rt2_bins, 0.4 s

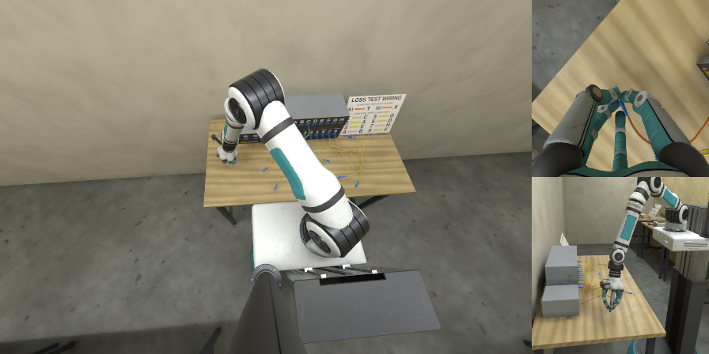R 526 366 79, 14 26 -95, -11 -95 -28, 30, tips 0 -13 146, 10 0 147, 17 22 141, -16 22 141, -10 0 147. Base. Camera 3 185 950, 41 -3 -91, -8 -100 0

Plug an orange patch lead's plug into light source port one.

0 150 103 129 145 112 39 211 128 128 128 128 128 128 128 128 128 128 128 128 128 128 128 128 128 128
